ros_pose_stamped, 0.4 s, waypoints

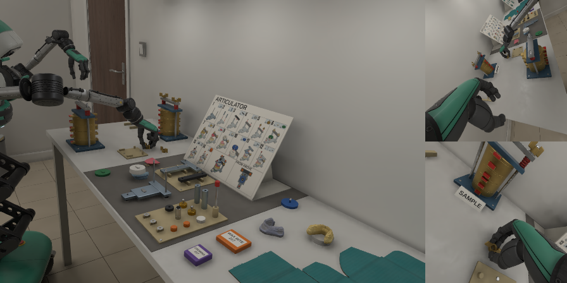R 698 -1 15, 0 1 -100, 92 38 0, 13, tips 15 31 125, 24 59 126, 6 58 125, -10 40 60, -21 40 54. L 369 350 263, 0 -1 -100, -86 51 0, 36, tips 15 -21 124, 24 -72 125, 7 -73 125, -10 -40 66, -21 -39 59. Base. Camera 650 -1449 513, 22 93 -31, 98 -21 6
right_pose: {position: {x: 0.6978, y: -0.0013, z: 0.0153}, orientation: {x: -0.556, y: -0.831, z: -0.001, w: 0.004}}
right_gripper: {position: 0.0125}
right_thumb: {thumb_x: 0.0145, thumb_y: 0.0309, thumb_z: 0.1246}
right_index: {index_x: 0.0243, index_y: 0.0588, index_z: 0.1258}
right_middle: {middle_x: 0.0060, middle_y: 0.0580, middle_z: 0.1251}
right_ring: {ring_x: -0.0099, ring_y: 0.0400, ring_z: 0.0600}
right_little: {little_x: -0.0213, little_y: 0.0397, little_z: 0.0545}
left_pose: {position: {x: 0.3690, y: 0.3498, z: 0.2630}, orientation: {x: 0.493, y: -0.870, z: 0.004, w: 0.004}}
left_gripper: {position: 0.0362}
left_thumb: {thumb_x: 0.0147, thumb_y: -0.0210, thumb_z: 0.1242}
left_index: {index_x: 0.0239, index_y: -0.0717, index_z: 0.1251}
left_middle: {middle_x: 0.0068, middle_y: -0.0727, middle_z: 0.1252}
left_ring: {ring_x: -0.0102, ring_y: -0.0400, ring_z: 0.0657}
left_little: {little_x: -0.0213, little_y: -0.0387, little_z: 0.0591}
base: {forward: 0.0000, left: 0.0000, turn_left: 0.000}

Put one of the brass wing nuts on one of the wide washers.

right_pose: {position: {x: 0.6850, y: 0.0035, z: 0.0284}, orientation: {x: -0.556, y: -0.831, z: -0.001, w: 0.004}}
right_gripper: {position: 0.0004}
right_thumb: {thumb_x: 0.0167, thumb_y: 0.0420, thumb_z: 0.1216}
right_index: {index_x: 0.0225, index_y: 0.0518, index_z: 0.1238}
right_middle: {middle_x: 0.0060, middle_y: 0.0541, middle_z: 0.1231}
right_ring: {ring_x: -0.0099, ring_y: 0.0410, ring_z: 0.0570}
right_little: {little_x: -0.0213, little_y: 0.0407, little_z: 0.0525}
left_pose: {position: {x: 0.3691, y: 0.3498, z: 0.2630}, orientation: {x: 0.493, y: -0.870, z: 0.004, w: 0.004}}
left_gripper: {position: 0.0365}
left_thumb: {thumb_x: 0.0148, thumb_y: -0.0207, thumb_z: 0.1243}
left_index: {index_x: 0.0239, index_y: -0.0718, index_z: 0.1250}
left_middle: {middle_x: 0.0068, middle_y: -0.0728, middle_z: 0.1252}
left_ring: {ring_x: -0.0102, ring_y: -0.0399, ring_z: 0.0652}
left_little: {little_x: -0.0213, little_y: -0.0385, little_z: 0.0589}
